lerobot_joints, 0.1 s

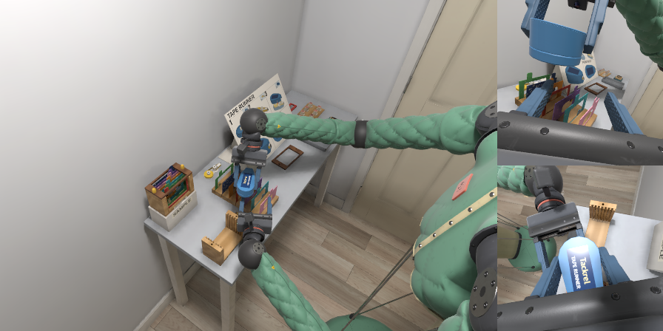R joints 41 31 -45 109 -102 94 -51, 681 -39 246, -17 49 -85, 94 34 1, 56. L joints -1 8 -17 111 -99 48 -67, 644 -50 173, 41 -91 0, -91 -41 0, 80. Torso joints 850. Camera 373 588 1048, 30 -63 -71, -88 -47 4
{"right_j1.pos": 40.7, "right_j2.pos": 30.7, "right_j3.pos": -44.6, "right_j4.pos": 108.5, "right_j5.pos": -101.7, "right_j6.pos": 93.6, "right_j7.pos": -51.0, "right_grip.pos": 51, "left_j1.pos": -1.5, "left_j2.pos": 7.5, "left_j3.pos": -17.5, "left_j4.pos": 111.4, "left_j5.pos": -99.1, "left_j6.pos": 48.1, "left_j7.pos": -66.8, "left_grip.pos": 73, "t1.pos": 850.1}

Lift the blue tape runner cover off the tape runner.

{"right_j1.pos": 39.1, "right_j2.pos": 32.5, "right_j3.pos": -44.6, "right_j4.pos": 111.0, "right_j5.pos": -100.5, "right_j6.pos": 94.6, "right_j7.pos": -53.3, "right_grip.pos": 42, "left_j1.pos": -1.5, "left_j2.pos": 7.5, "left_j3.pos": -17.5, "left_j4.pos": 111.3, "left_j5.pos": -99.0, "left_j6.pos": 48.1, "left_j7.pos": -66.9, "left_grip.pos": 73, "t1.pos": 851.0}
